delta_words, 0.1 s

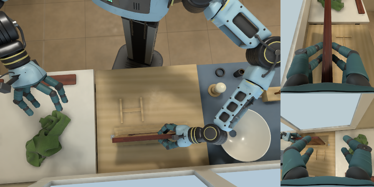R -270 529 61, 25 67 -70, -97 23 -12, 78, tips 19 -47 131, 19 47 131, -19 47 131, -19 -47 131. L 102 794 -42, -71 70 -7, -7 2 100, 13, tips 18 15 130, 19 -14 130, -19 -14 130, -19 15 130. Base. Camera 1854, 0 98 18, 100 0 0

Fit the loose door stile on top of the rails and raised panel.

R right 0 close 1t500500500i500501500m500500500r500500500 L near 1 tipaway 0 close 13t500471483i500541469m500542466r500458469 B500500500
